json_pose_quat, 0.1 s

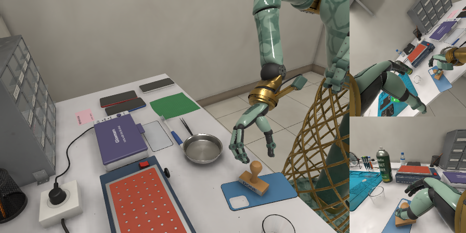R 474 79 101, 15 69 -71, 98 -21 0, 45, tips 13 11 104, 18 68 106, 4 68 105. L 374 150 287, 0 0 -100, -100 0 0, 81, tips 13 10 103, 18 -89 104, 3 -90 105. Camera 746 337 459, -28 -77 -57, -91 41 -9
{"right": {"position": [0.474, 0.079, 0.101], "rotation": [0.240, -0.719, -0.581, -0.297], "gripper": 0.045, "thumb": [0.013, 0.011, 0.104], "index": [0.018, 0.068, 0.106], "middle": [0.004, 0.068, 0.105]}, "left": {"position": [0.374, 0.150, 0.287], "rotation": [0.001, 0.707, -0.707, 0.000], "gripper": 0.081, "thumb": [0.013, 0.010, 0.103], "index": [0.018, -0.089, 0.104], "middle": [0.003, -0.090, 0.105]}}

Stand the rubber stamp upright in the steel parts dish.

{"right": {"position": [0.474, 0.077, 0.084], "thumb": [0.013, 0.010, 0.104]}, "left": {"position": [0.375, 0.151, 0.287], "rotation": [0.000, 0.707, -0.707, 0.000]}}
